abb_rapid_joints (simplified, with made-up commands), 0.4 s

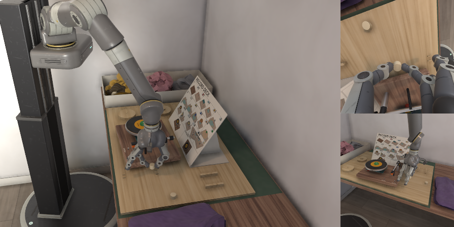R joints 55 68 25 96 134 -32 16, 501 -313 95, 2 0 -100, -100 4 -2, 18, tips 0 -21 176, 30 98 175, 0 20 178, -30 103 173. Torso joints 968. Base. Camera 602 -1379 959, -3 87 -50, 100 5 3
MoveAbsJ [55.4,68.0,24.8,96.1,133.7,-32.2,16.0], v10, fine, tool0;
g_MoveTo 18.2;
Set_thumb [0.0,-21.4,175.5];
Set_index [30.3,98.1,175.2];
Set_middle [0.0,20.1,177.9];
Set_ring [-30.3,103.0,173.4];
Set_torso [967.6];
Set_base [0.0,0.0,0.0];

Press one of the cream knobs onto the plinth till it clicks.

MoveAbsJ [50.0,59.5,15.0,114.1,123.4,-16.3,26.7], v300, fine, tool0;
g_MoveTo 3.5;
Set_thumb [0.0,-11.0,171.5];
Set_index [30.3,95.0,176.0];
Set_middle [0.0,2.2,171.5];
Set_ring [-30.3,108.0,169.9];
Set_base [0.1,0.0,0.0];
